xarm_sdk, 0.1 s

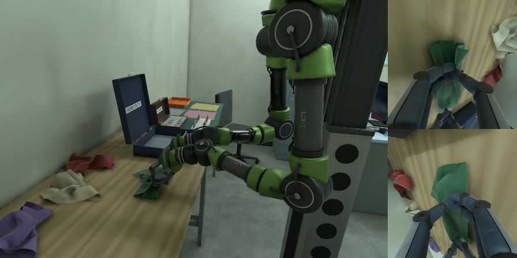R 490 -79 875, 57 3 -82, -82 0 -57, 0, tips 0 -4 145, 12 4 146, -12 4 147. L 489 64 874, 57 -4 -82, 82 1 57, 0, tips 0 6 145, 12 -5 146, -12 -3 147. Base. Camera 219 847 1356, 15 -94 -31, -98 -18 5
right.set_servo_cartesian([489.7, -79.3, 875.2, -145.0, 1.6, -88.9])
right.set_gripper_position(0)
right.move_thumb(0.0, -4.5, 145.4)
right.move_index(11.5, 3.9, 146.3)
right.move_middle(-11.5, 3.8, 147.1)
left.set_servo_cartesian([489.3, 63.9, 874.1, 145.1, 2.0, 89.2])
left.set_gripper_position(0)
left.move_thumb(0.0, 6.2, 145.2)
left.move_index(11.5, -5.0, 146.3)
left.move_middle(-11.5, -3.3, 147.0)
base.move(0.0, 0.0, 0.0)

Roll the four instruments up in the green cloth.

right.set_servo_cartesian([491.2, -80.4, 876.5, -146.1, 1.7, -88.9])
right.move_thumb(0.0, -3.2, 144.4)
right.move_index(11.5, 4.2, 146.4)
right.move_middle(-11.5, 2.6, 146.1)
left.set_servo_cartesian([489.2, 63.9, 874.2, 145.1, 2.0, 89.2])
left.move_thumb(0.0, -15.4, 133.1)
left.move_index(11.5, 11.1, 138.0)
left.move_middle(-11.5, 14.5, 137.6)
base.move(-0.1, -0.1, 0.0)
